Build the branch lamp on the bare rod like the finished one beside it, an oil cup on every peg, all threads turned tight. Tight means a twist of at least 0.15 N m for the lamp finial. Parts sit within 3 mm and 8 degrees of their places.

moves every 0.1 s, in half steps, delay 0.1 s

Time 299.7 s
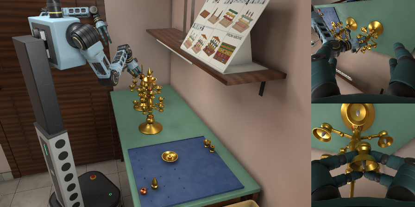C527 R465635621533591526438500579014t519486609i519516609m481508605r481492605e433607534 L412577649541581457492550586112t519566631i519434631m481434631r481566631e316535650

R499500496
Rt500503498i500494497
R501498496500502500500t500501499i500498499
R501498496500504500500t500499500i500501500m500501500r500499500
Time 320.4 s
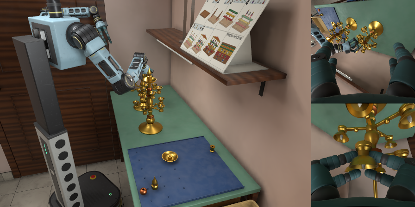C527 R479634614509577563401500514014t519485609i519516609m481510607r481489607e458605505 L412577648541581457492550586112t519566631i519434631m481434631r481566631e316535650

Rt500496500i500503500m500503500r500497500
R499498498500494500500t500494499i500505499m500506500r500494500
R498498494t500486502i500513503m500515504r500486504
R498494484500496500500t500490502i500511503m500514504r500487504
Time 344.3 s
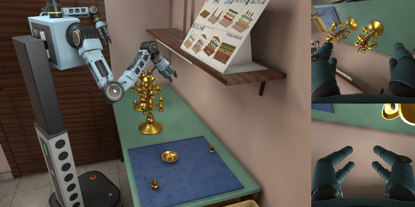C527 R521610541554579527457499590038t518473631i519527631m481527631r481473631e449604477 L412577648541581457492550586112t519566631i519434631m481434631r481566631e316535650

R574570405499548496500
R576568403500544494500
R575566401500542494500
R572564400500536494500
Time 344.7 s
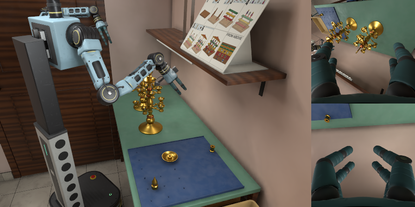C527 R532621528561578513479499598038t518473631i519527631m481527631r481473631e444606475 L412577648541581457492550586112t519566631i519434631m481434631r481566631e316535650

R572562398500532494500e498504505
R572560398499526492500
R574560397499522490500
R574558397499518490500
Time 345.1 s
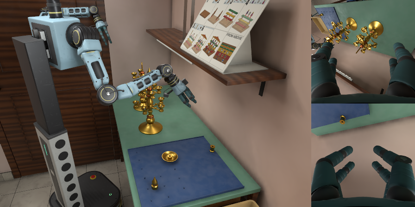C527 R547633509565576501500499600038t518473631i519527631m481527631r481473631e443606475 L412577648541581457492550586112t519566631i519434631m481434631r481566631e316535650

R574558399499514490500
R573558408499510490500
R569556420499506492500
R559548440500504494500
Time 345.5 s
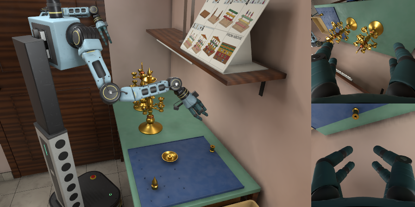C527 R560643492569572495507500600038t518473631i519527631m481527631r481473631e447604474 L412577648541581457492550586112t519566631i519434631m481434631r481566631e316535650

R543538461
R525524480
hold
hold
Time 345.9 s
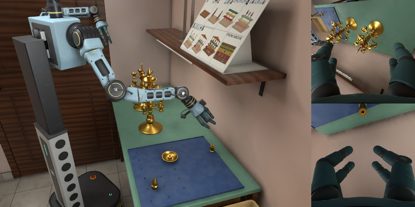C527 R567649486570571495508500600038t518473631i519527631m481527631r481473631e453602475 L412577648541581457492550586112t519566631i519434631m481434631r481566631e316535650

hold
hold
hold
R500498500
R499498503
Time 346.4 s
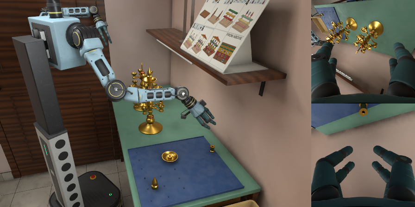C527 R567649486570571494508500600038t518473631i519527631m481527631r481473631e453601476 L412577648541581457492550586112t519566631i519434631m481434631r481566631e316535650

hold
hold
hold
hold
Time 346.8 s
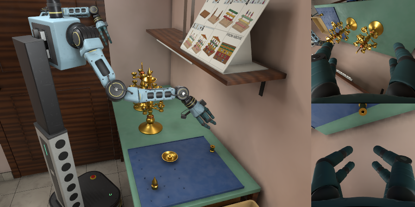C527 R567649486570571494508500600038t518473631i519527631m481527631r481473631e453602476 L412577648541581457492550586112t519566631i519434631m481434631r481566631e316535650

R497502499 L497502499
R497514499e500518506 L497514499e503514501
R497530499e500534506 L497530499e503530501
R497548499e500550506 L497548499e503546501
R497560499e501554504 L497560499e503554501
